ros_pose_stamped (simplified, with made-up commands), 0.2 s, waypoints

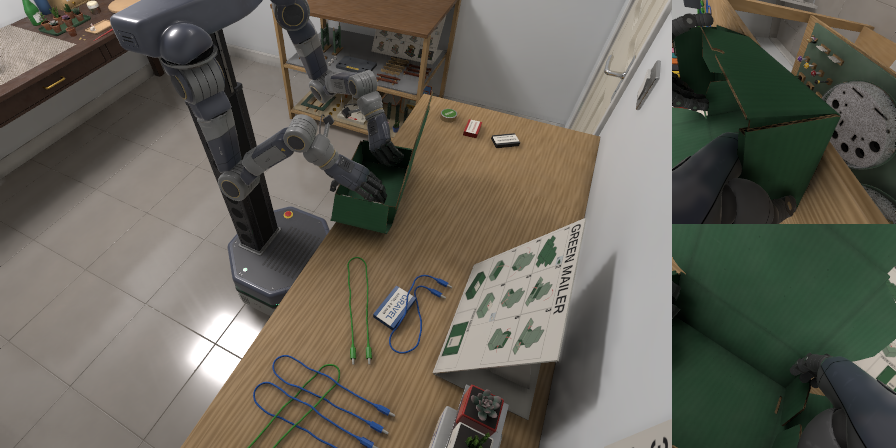R 481 -152 72, 7 8 -99, 98 15 9, 96, tips 15 -24 116, 21 118 117, 4 118 118, -13 119 114, -28 116 94. L 498 72 29, 65 24 -72, -16 97 17, 5, tips 14 -46 123, 20 -67 125, 4 -65 125, -12 -64 121, -28 -65 109. Base. Camera 810 -815 848, -33 54 -77, 88 47 -5
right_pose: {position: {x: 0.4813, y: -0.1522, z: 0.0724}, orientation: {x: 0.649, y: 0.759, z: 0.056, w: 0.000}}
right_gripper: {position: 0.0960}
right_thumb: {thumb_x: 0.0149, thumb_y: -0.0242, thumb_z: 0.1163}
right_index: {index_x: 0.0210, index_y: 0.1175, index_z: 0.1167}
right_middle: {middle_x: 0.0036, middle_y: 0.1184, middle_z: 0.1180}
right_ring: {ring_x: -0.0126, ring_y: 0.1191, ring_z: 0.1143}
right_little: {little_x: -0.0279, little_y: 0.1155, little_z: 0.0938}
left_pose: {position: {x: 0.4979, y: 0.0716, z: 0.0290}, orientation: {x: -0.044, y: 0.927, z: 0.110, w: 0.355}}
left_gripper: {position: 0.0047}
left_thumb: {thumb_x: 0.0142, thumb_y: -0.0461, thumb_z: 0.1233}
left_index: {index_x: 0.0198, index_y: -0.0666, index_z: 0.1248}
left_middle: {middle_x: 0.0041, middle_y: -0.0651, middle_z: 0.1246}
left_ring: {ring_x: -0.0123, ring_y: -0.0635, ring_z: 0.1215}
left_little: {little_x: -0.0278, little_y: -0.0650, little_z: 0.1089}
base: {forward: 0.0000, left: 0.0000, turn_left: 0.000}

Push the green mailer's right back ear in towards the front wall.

right_pose: {position: {x: 0.4814, y: -0.1516, z: 0.0720}, orientation: {x: 0.649, y: 0.758, z: 0.056, w: 0.001}}
right_gripper: {position: 0.0956}
right_thumb: {thumb_x: 0.0150, thumb_y: -0.0244, thumb_z: 0.1161}
right_index: {index_x: 0.0210, index_y: 0.1176, index_z: 0.1167}
right_middle: {middle_x: 0.0036, middle_y: 0.1179, middle_z: 0.1184}
right_ring: {ring_x: -0.0127, ring_y: 0.1192, ring_z: 0.1140}
right_little: {little_x: -0.0289, little_y: 0.1155, little_z: 0.0938}
left_pose: {position: {x: 0.4984, y: 0.0723, z: 0.0280}, orientation: {x: -0.043, y: 0.927, z: 0.111, w: 0.356}}
left_gripper: {position: 0.0002}
left_thumb: {thumb_x: 0.0146, thumb_y: -0.0622, thumb_z: 0.1163}
left_index: {index_x: 0.0206, index_y: -0.0594, index_z: 0.1228}
left_middle: {middle_x: 0.0050, middle_y: -0.0581, middle_z: 0.1217}
left_ring: {ring_x: -0.0123, ring_y: -0.0618, ring_z: 0.1213}
left_little: {little_x: -0.0277, little_y: -0.0658, little_z: 0.1089}
base: {forward: 0.0005, left: 0.0005, turn_left: 0.000}
